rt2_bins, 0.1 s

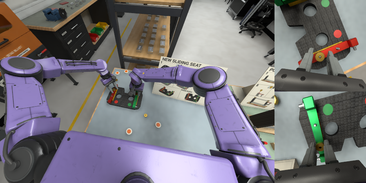R 477 71 60, 0 0 -100, 9 100 0, 23. L 488 258 57, -22 -31 -93, -81 59 0, 38. Base. Head 9 58. Camera 118 11 675, 52 8 -85, 16 -99 0

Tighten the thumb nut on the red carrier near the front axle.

0 128 128 128 128 128 128 255 128 129 128 140 119 128 151 128 128 128 128 128
